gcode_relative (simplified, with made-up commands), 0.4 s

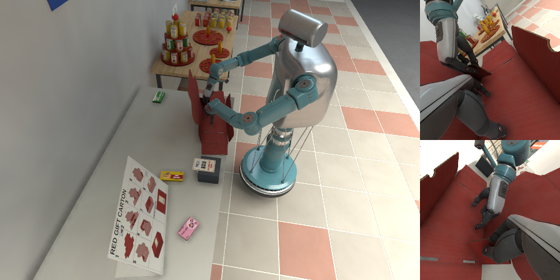R 532 -91 844, 9 -12 -99, 49 87 -6, 0, tips 14 41 123, 17 52 125, 6 45 63. L 515 17 797, 1 0 -100, -34 94 0, 47, tips 13 -5 125, 15 -91 126, 7 -43 73. Base. Camera 555 1197 1912, -3 -66 -75, -100 0 4

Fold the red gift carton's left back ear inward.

T1 G91 G1 X0.7 Y6.0 Z-3.8 A2.0 B0.8 C-7.5 S0.0
T2 G91 G1 X0.0 Y0.0 Z0.0 A0.0 B0.0 C0.0 S51.8
